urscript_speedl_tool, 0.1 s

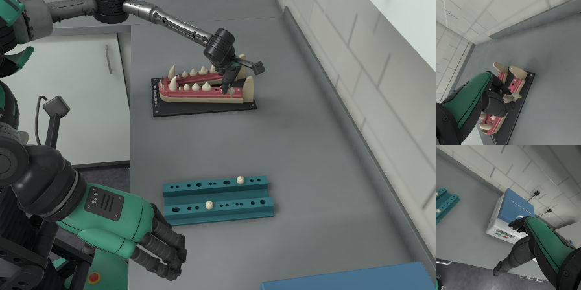R -100 477 275, 0 100 0, 100 0 -4, 96, tips 15 -12 123, 21 106 124, 4 106 125, -13 107 122, -28 104 102. L 45 688 914, -16 99 7, -43 0 -90, 4, tips 15 -33 124, 16 -60 126, 7 -44 66, -10 -41 59, -22 -41 54. Camera 800, 2 71 70, 100 -3 0

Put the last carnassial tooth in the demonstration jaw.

speedl(in_tool([0.000, 0.000, 0.000, 0.00, 0.00, 0.00]), a=5) # right
rq_move(0) # right
set_thumb([0.000, 0.000, 0.000]) # right
set_index([0.000, 0.000, 0.000]) # right
set_middle([0.000, 0.000, 0.000]) # right
set_ring([0.000, 0.000, 0.000]) # right
set_little([0.000, 0.000, 0.000]) # right
speedl(in_tool([-0.045, -0.080, 0.022, -0.09, 0.01, -0.68]), a=5) # left
rq_move(254) # left
set_thumb([0.000, 0.000, 0.000]) # left
set_index([0.000, 0.000, 0.000]) # left
set_middle([0.000, 0.000, 0.000]) # left
set_ring([0.000, 0.000, 0.000]) # left
set_little([0.000, 0.000, 0.000]) # left
